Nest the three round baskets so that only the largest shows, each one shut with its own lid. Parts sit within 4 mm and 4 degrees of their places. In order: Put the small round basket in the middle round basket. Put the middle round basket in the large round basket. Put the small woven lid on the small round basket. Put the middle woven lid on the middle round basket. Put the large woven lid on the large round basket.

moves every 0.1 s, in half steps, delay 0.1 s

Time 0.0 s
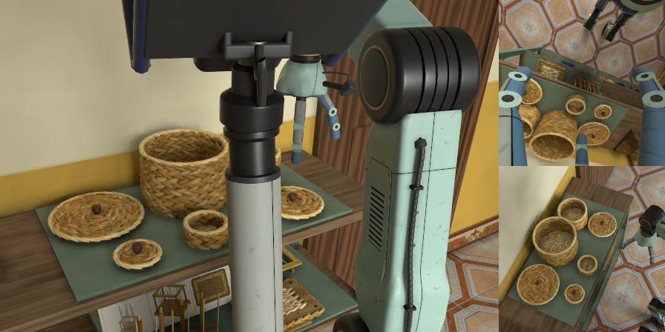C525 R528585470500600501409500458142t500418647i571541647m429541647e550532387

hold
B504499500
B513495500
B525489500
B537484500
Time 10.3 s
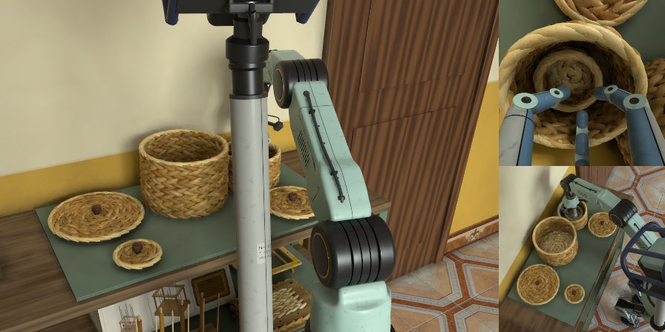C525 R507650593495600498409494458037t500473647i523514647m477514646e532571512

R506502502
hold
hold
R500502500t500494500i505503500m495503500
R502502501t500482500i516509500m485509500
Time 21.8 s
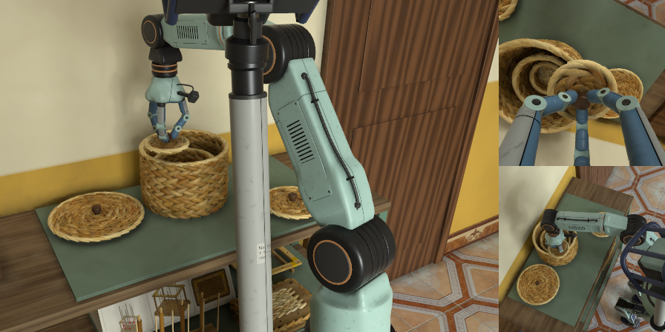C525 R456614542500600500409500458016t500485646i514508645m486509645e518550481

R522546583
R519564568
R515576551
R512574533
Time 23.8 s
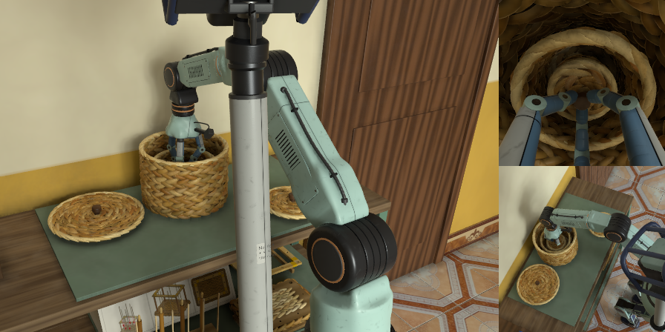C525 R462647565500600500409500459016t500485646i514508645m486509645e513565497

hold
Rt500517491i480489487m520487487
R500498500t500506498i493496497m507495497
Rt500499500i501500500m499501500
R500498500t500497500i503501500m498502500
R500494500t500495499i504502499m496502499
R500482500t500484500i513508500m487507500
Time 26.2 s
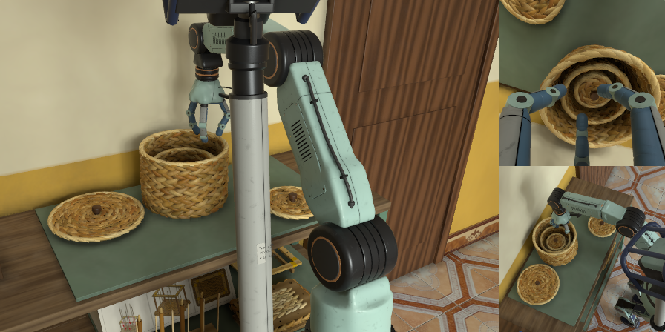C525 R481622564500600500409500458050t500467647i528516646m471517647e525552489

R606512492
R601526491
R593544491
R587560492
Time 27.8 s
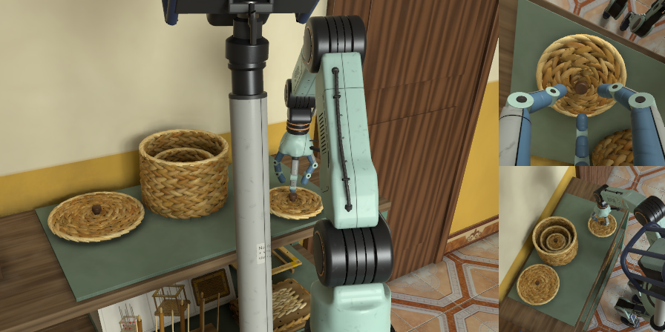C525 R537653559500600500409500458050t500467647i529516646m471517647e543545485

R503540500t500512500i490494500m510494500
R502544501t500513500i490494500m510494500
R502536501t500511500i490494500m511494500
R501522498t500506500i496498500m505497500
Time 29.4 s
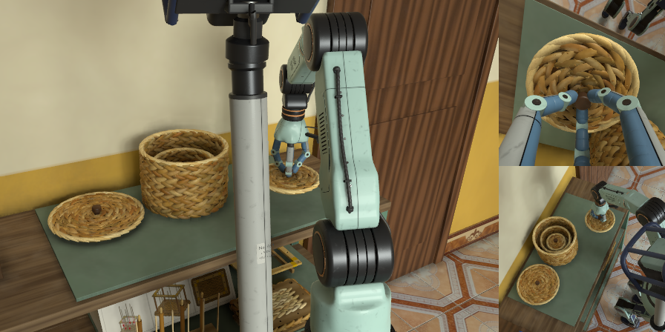C525 R533641559500600501409501459016t500485646i515509646m486509646e543542481

R442408504t500519489m524486483
R428420505
R416434508
R403458510
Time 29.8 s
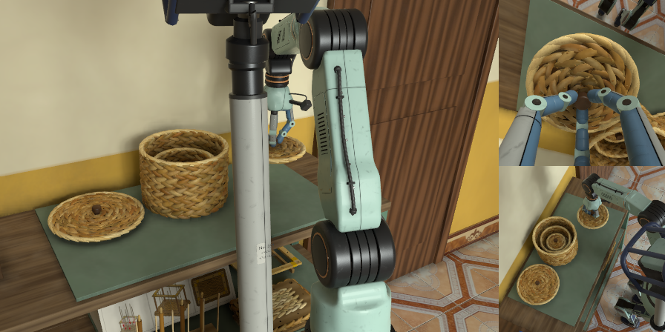C525 R522623560501600501409501459016t500485646i515509646m486509646e540541477

R395476511
R390490510
R390498510
R387502511
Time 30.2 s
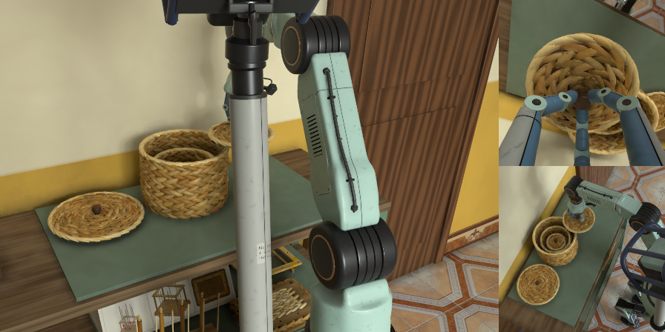C525 R498615562501600500409501459016t500485646i515509646m486509646e533545483

R390504510
R396508510
R404514509
R428526505
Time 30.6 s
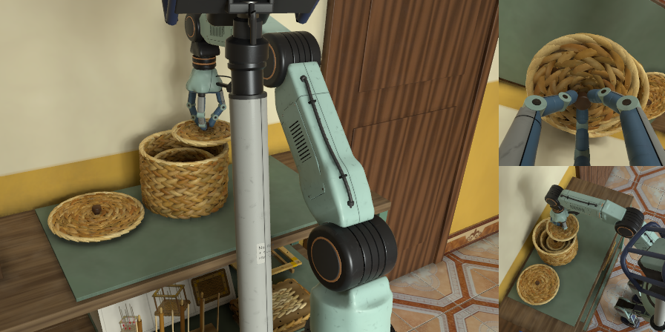C525 R474615564501600500409501459016t500485646i515509646m486509646e521555491

R455540504
R476552501
R491554498
R497536497
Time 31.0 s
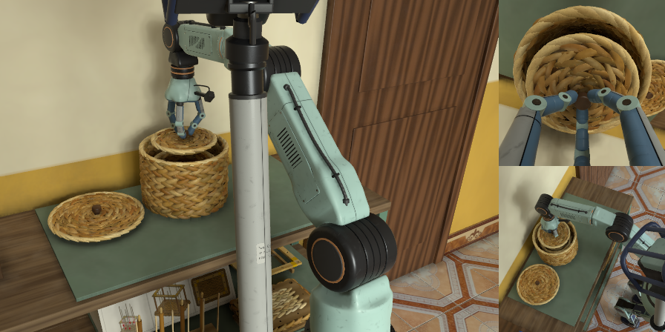C525 R462623565501600500409500459016t500485646i515509646m486509646e514562495

R500512500i476485483m524485483
hold
hold
R503518500
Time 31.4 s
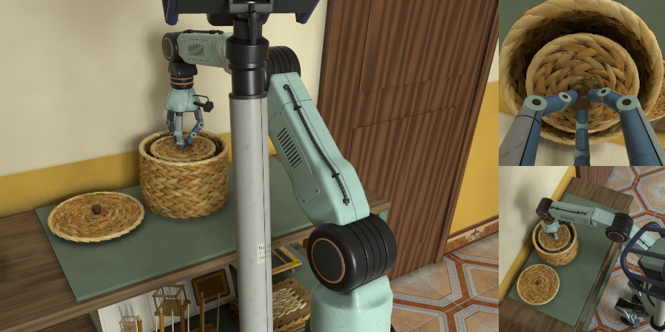C525 R462628564500600500409500459016t500485646i515508645m486508646e514562495

R503538500
R502536501
R500524500
R500510500
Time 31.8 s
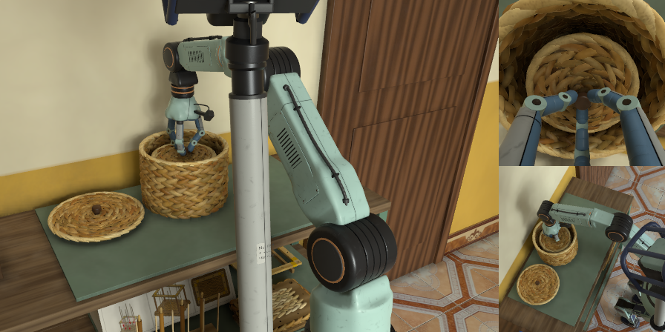C525 R462635565500600500409500459016t500485646i515508645m486508646e514562495

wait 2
Rt500515492i481489488m519488488
R500498500t500505498i493496497m507496497
R500496500t500499500i501500500m499500500
R500494500t500497500i503501500m497502500
R500482500t500496500i504502500m496502500
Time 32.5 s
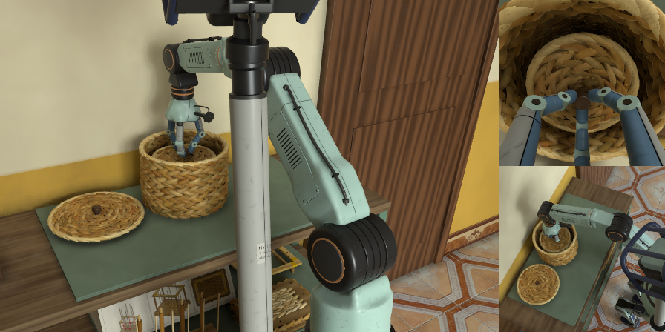C525 R462635565500600500409500459019t500483646i516509646m485509646e514562496

R500468500t500484500i513508500m487508500
R500452500t500486500i511507500m488507500
R500444500i508505500
R500462500t500497500
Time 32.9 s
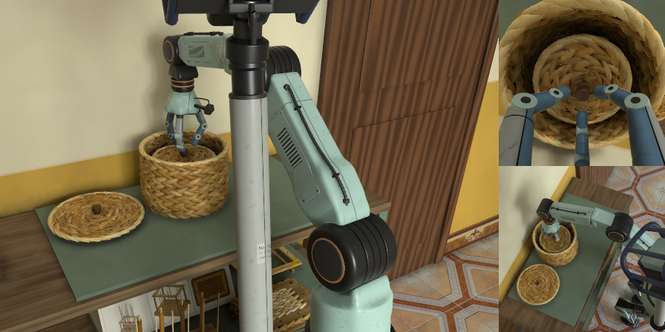C525 R462630565500600500409500459038t500473646i524513646m477514646e514562495

Rm499500500
Ri500500501
hold
R495500496
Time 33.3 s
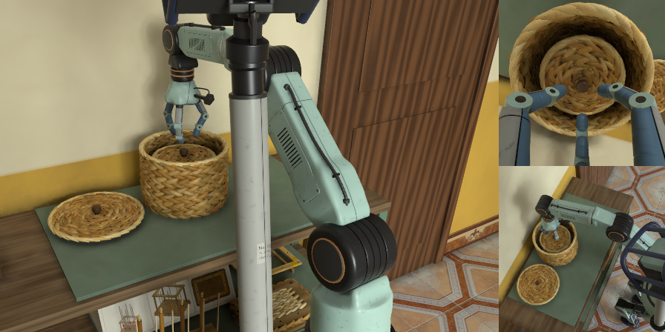C525 R462624565500600500409500459050t500467646i529516646m471517646e514562495

R473496483
R447494467
R429492454
R417490447
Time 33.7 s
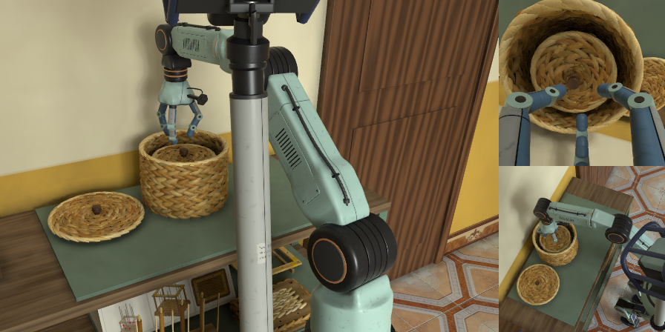C525 R457623561500600500409500459050t500467646i529516647m471517646e511562494

R414490444
R414496444
R418504448
R422516451
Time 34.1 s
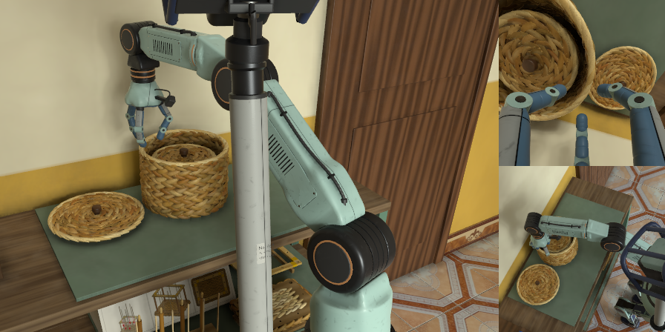C525 R438621549500600500409500459050t500467646i529516647m471517646e502567490

R429534454
R438552462
R447570467
R452580470
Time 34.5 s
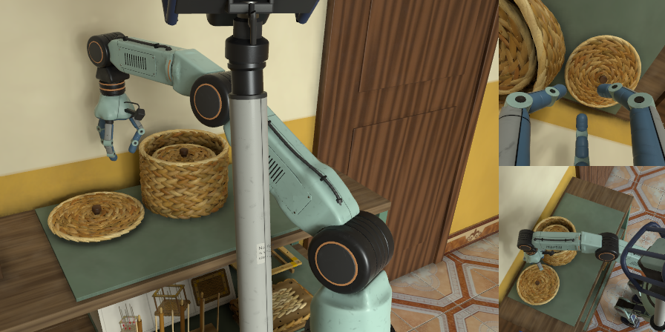C525 R423628539500600500409500459050t500467646i529516647m471517646e492574488

R455586473
R458584476
R465572479
R474556484
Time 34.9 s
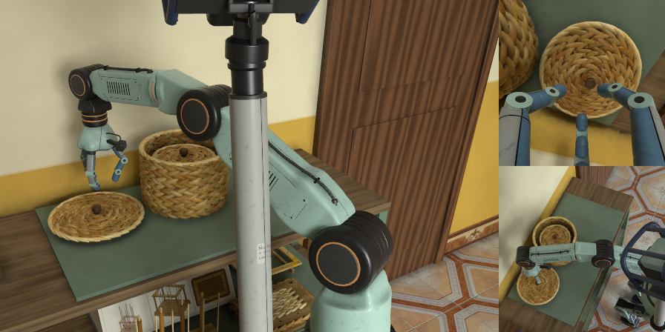C525 R414644534500600500409500459050t500467646i529516647m471516646e486582486

R486530491
hold
hold
hold
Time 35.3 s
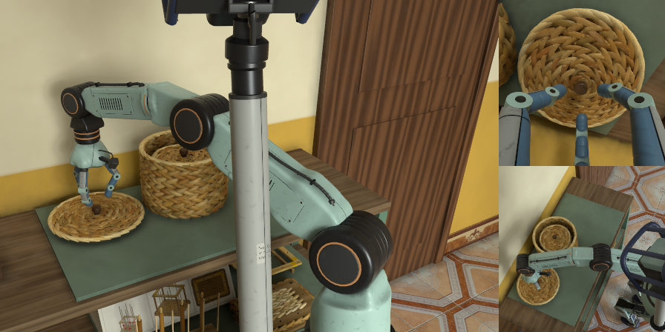C525 R409654531500600500409500459050t500467646i529516647m471516646e483585486

R502518501t500505500i494497499m504498500
R503536500t500511500i489494499m510495500
R501542498t500511501i489494500m510494501
R500534500t500511500i490494500m510494500
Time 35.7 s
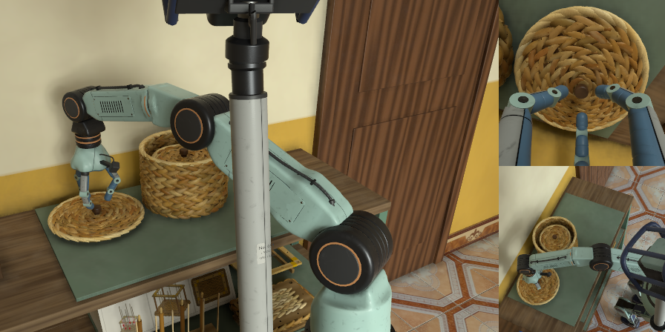C525 R409658531500600500409500459040t500472646i524514646m475515646e483585486

R500522500t500503499i497498499m503498499
R500510500t500512495i485492493m515491493
R500504500t500521489i476486484m524486484
Rt500526485i470482477m530483478
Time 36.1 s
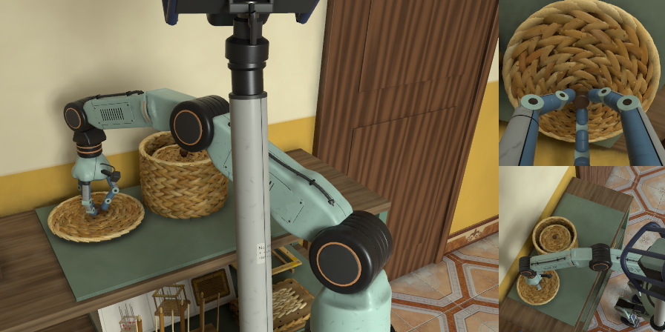C525 R409663531500600500409500459019t500482646i514508645m485509645e483586487

R500504500t500520490i477486484m522487485
R498500499t500517492i480487487m519488488
R499480494t500518490i478486485m521487486
R500454487t500517491i480487486m520488487
R505424473t500519490i478486485m521487486
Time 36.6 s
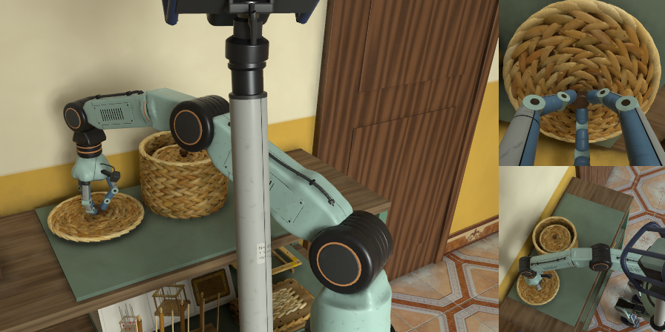C525 R409662530500600500409500459016t500483646i513508645m486508645e483586486

R511406462t500517491i480487487m519488488
R518398463t500520489i477485484m522487485
R521398468t500522487i474484481m525485482
R519398477t500525485i472482477m528483478
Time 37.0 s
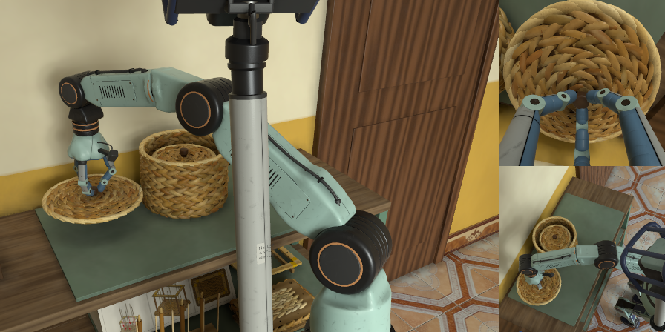C525 R412643523500600500409500459016t500483646i513508645m487508645e488574481

R516400484
R517414498m527484479
R523434514
R539452535
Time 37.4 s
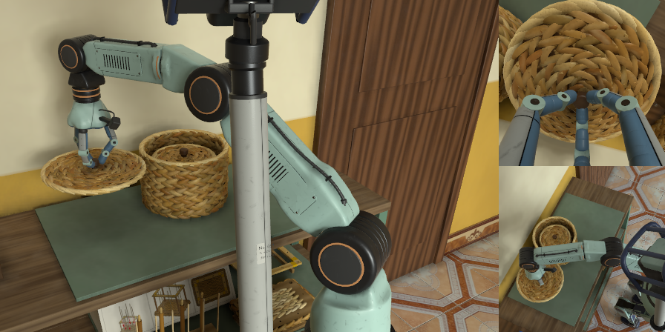C525 R416622520499600500409500459015t500483645i513508645m487508645e492567478

R556466552
R569480565
R575490570
R578496575
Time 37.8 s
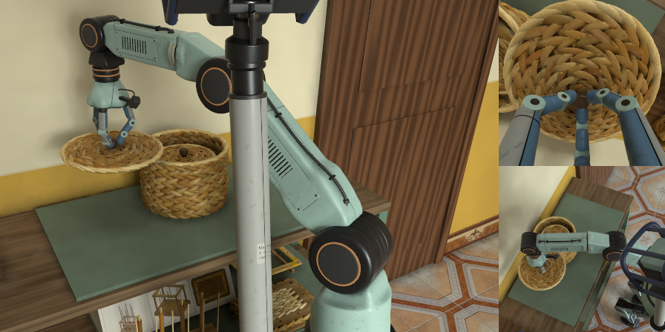C525 R426615530500600500409500459015t500484645i513508645m487508645e498563482

R578500575
R578504575
R577508574
R577514574
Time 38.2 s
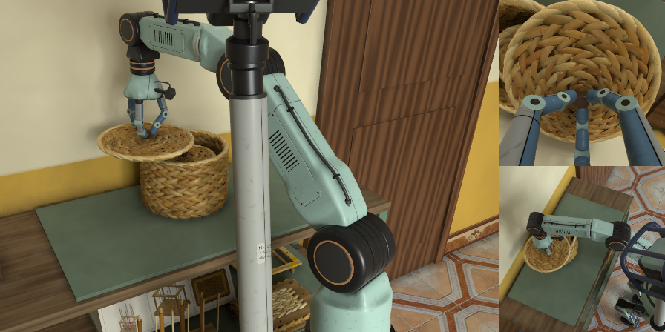C525 R443615546500600500409500458015t500484645i513508645m487508645e507561487

R572518570
R562518560
R547516544
R526510525
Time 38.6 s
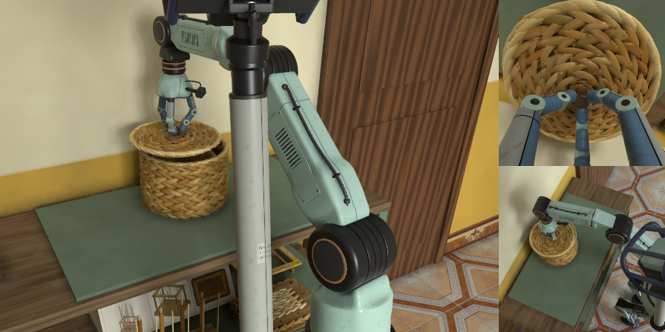C525 R459618561500600500409500458015t500484645i513508645m487508645e513561494

hold
hold
hold
hold
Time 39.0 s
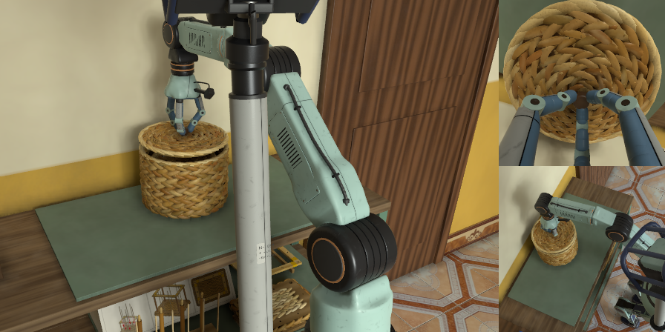C525 R462620565500600500409500458015t500484645i513508645m487508645e514562495

hold
R501508498
R503516500
R503520500
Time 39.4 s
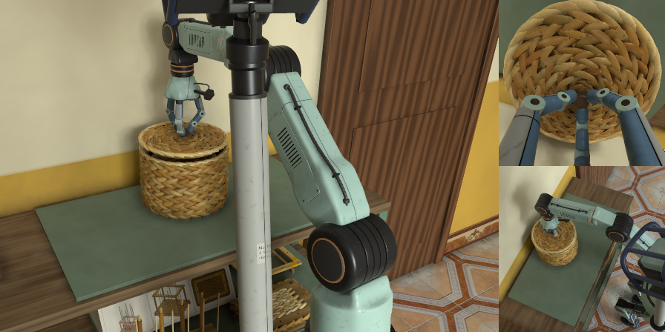C525 R462620565500600500409500459015t500484645i513508645m487508645e514562495

R500518500
R500510500
hold
hold
R500500500t500513494i485490491m515490492
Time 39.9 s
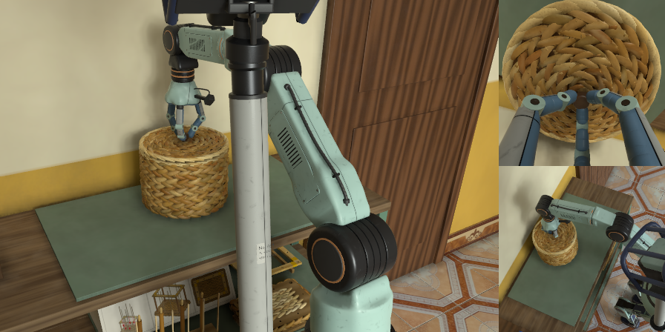C525 R462624565500600500409500459015t500484645i513508645m487508645e514562495

R500498500t500499500i499500500m501500500
R500496500t500498500i502501500m498501500
R501494498t500496500i503502500m497502500
R501482498t500490500i510505500m491505500
R500466500t500477501i521512501m479512501
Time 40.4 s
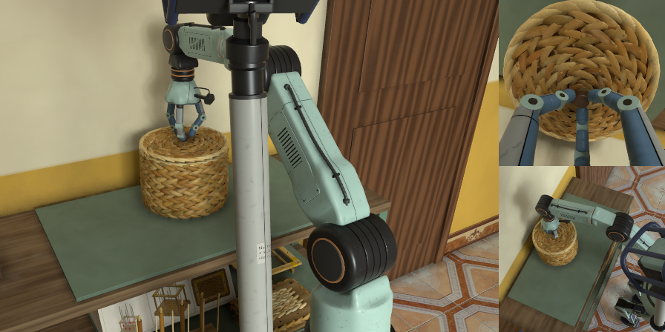C525 R462623565500600500409500459021t500481646i515509645m484510645e514562495

R501438498t500469501i529516501m471516501
R504418493t500471500i527516500m472515500
R511420483i518510500m482510500
R520436470
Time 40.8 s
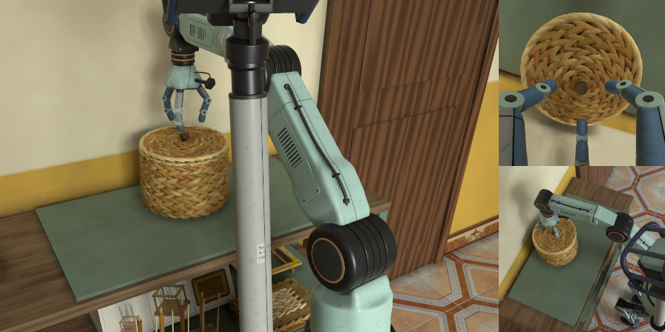C525 R463611564500600500409500459084t500449647i543525647m457525647e514561495

R527458458t500497500
R531478450
R520492467
R507498488
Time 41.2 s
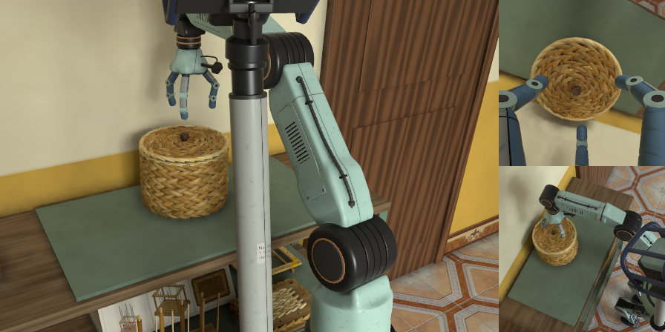C525 R468601555500600501409500459102t500440647i551529647m449530647e520552487

hold
hold
hold
hold
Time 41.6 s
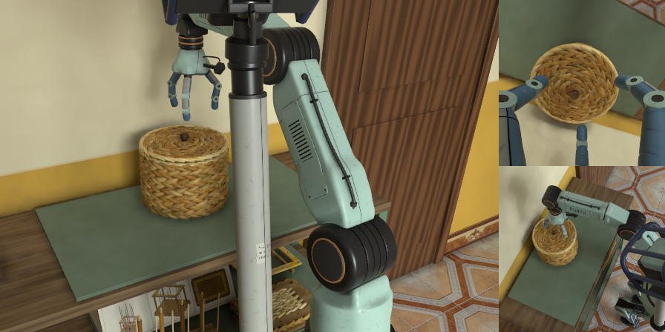C525 R469601554500600500409500459102t500440647i551529647m449530647e521551485

hold
hold
hold
hold
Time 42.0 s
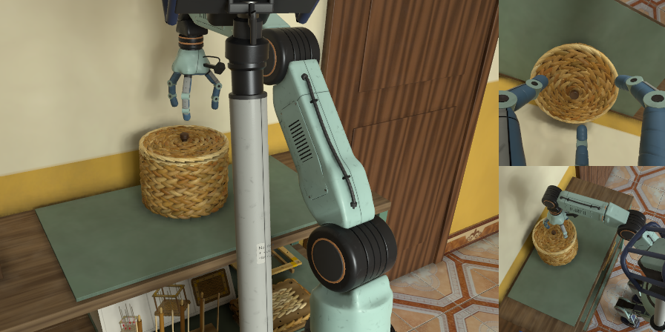C525 R469601554500600500409500459102t500440647i551529647m449530647e521551485

hold
hold
hold
hold
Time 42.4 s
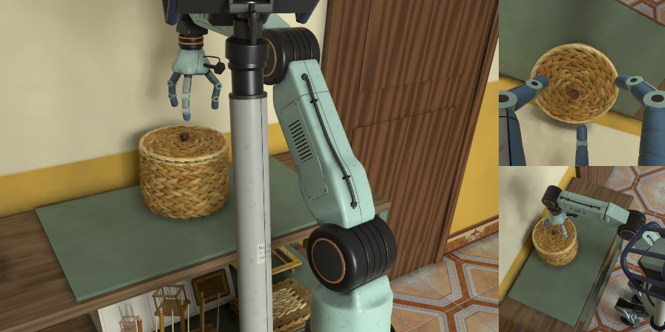C525 R469601554500600500409500459102t500440647i551529647m449530647e521551485

done
